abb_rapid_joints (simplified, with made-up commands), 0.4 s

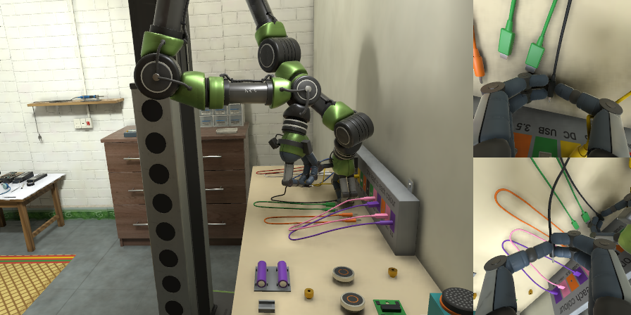R joints -17 -24 110 -18 -105 -38, 297 -174 892, 19 17 -97, 55 80 25, 0, tips 0 -8 126, 12 7 130, -12 9 130. L joints -44 24 39 -18 -97 -26, 401 -47 799, 1 -2 -100, -29 96 -2, 9, tips 0 12 128, 12 -14 131, -12 -13 131. Torso joints 801. Base. Camera 320 -1067 1225, -21 94 -27, 98 20 -5
T_ROB_R: MoveAbsJ [-17.4,-23.9,110.2,-18.4,-104.6,-38.1], v10, fine, tool0;
T_ROB_R: g_MoveTo 0.0;
T_ROB_R: Set_thumb [0.0,-8.3,125.5];
T_ROB_R: Set_index [11.5,6.9,129.8];
T_ROB_R: Set_middle [-11.5,8.9,130.5];
T_ROB_L: MoveAbsJ [-44.3,23.9,38.6,-17.8,-97.0,-25.8], v10, fine, tool0;
T_ROB_L: g_MoveTo 8.7;
T_ROB_L: Set_thumb [0.0,12.3,128.0];
T_ROB_L: Set_index [11.5,-13.6,130.9];
T_ROB_L: Set_middle [-11.5,-13.4,130.9];
Set_torso [801.5];
Set_base [0.0,0.0,0.0];

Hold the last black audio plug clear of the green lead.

T_ROB_R: MoveAbsJ [-17.2,-23.8,110.1,-18.4,-104.7,-38.2], v10, fine, tool0;
T_ROB_R: Set_thumb [0.0,8.7,113.1];
T_ROB_R: Set_index [11.5,-8.2,119.4];
T_ROB_R: Set_middle [-11.5,-7.7,118.8];
T_ROB_L: MoveAbsJ [-41.8,15.2,52.4,-14.3,-92.4,-29.0], v150, fine, tool0;
T_ROB_L: g_MoveTo 0.0;
T_ROB_L: Set_thumb [0.0,4.5,124.9];
T_ROB_L: Set_index [11.5,-4.5,127.3];
T_ROB_L: Set_middle [-11.5,-4.4,127.3];
Set_base [-0.1,0.0,0.0];
